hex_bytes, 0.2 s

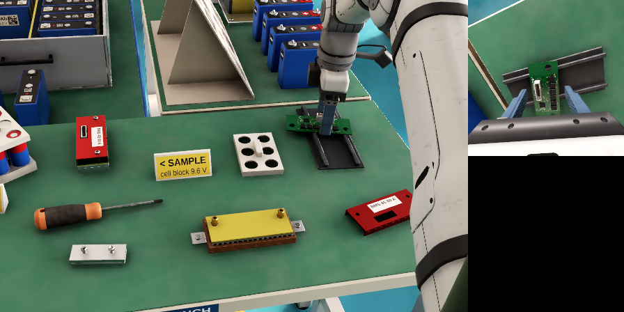R 209 595 882, 0 100 1, -7 1 -100, 70. Camera 630, 3 62 78, 100 -5 0

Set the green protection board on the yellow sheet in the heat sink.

8018028548008008005DE
